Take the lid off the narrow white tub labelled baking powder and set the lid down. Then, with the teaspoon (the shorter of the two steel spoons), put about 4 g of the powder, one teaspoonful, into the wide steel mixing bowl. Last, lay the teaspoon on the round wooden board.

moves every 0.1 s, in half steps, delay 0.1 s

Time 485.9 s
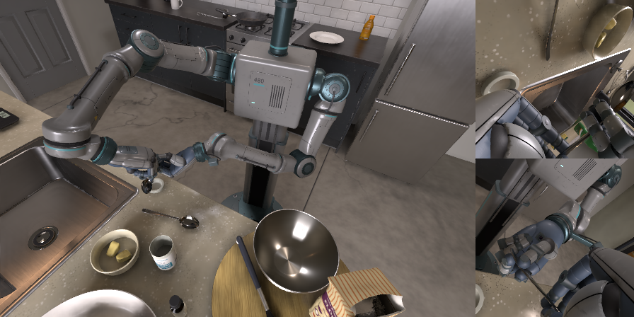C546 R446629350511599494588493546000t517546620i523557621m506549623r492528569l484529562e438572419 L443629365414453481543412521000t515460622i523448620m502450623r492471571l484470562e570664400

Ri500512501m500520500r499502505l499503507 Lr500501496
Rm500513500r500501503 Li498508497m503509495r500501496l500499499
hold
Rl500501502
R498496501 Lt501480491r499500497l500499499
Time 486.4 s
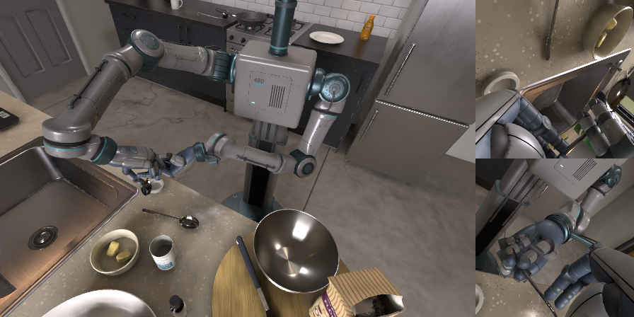C546 R446629350511599494588493546028t515526622i523569622m506569623r492531578l482532569e438572419 L443629366414453481543412521000t516460622i523447621m505451623r492472566l483470558e570664400

R498484501l500500501
R496470502500502500500l500500501
R500454500502508499500 L500498500
R504446500502518499500
R510446497502526499500e493482522
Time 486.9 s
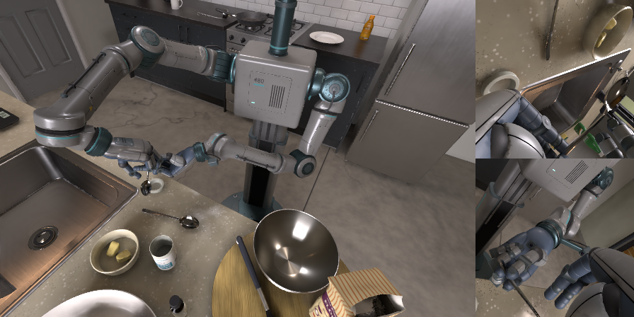C546 R446621350511599494590493542029t515526622i523569622m506569623r492531578l482532570e438570420 L443629365414453481543412521000t516460622i523447621m505451623r492472565l483469557e570664400

R512450496503532496500 L499498498t500480491r500499498
R512450494503536496500 L503492487509498500500
R514450493503538496500 L505484475521496501500
R515450494503538496500 L509474464528496501500
R515452494504536498500 L509470457532494501500
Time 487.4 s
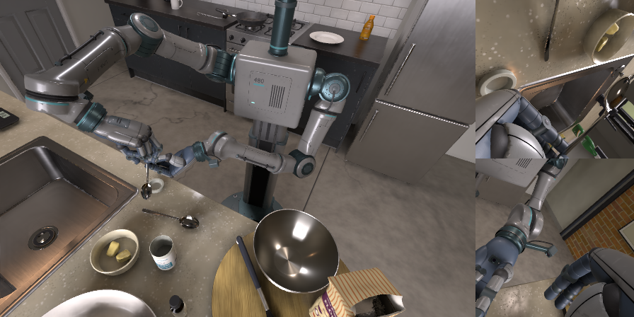C546 R449607349511599493599490510029t515526622i523569622m506569623r492531578l482532570e437564427 L443626361414456474543410513000t515460622i523447621m505451623r492472564l483469557e569663399

R514452493504536498500 L507470453534494500500
R512450494503536496500 L507468453534494500500e489472456
R515450494503536496500 L509468452534494500500e498462440
R515450494503536496500 L509468452534494500500t499480491e504456437
R515450494503536496500 L509468452534494500500e505452439
